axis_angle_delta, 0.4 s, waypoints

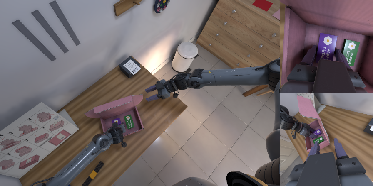R 443 -168 201, 18 81 -56, 93 -32 -17, 50. L 370 73 24, 34 -1 -94, -4 -100 0, 66. Base. Camera 212 -21 927, 34 -14 -93, -38 -93 0

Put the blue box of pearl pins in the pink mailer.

right position: 0.0 0.0 0.0
left position: -0.1 0.0 0.1; rotation: 0.80 0.53 0.28 0.4
base: -0.1 0.0 0.0
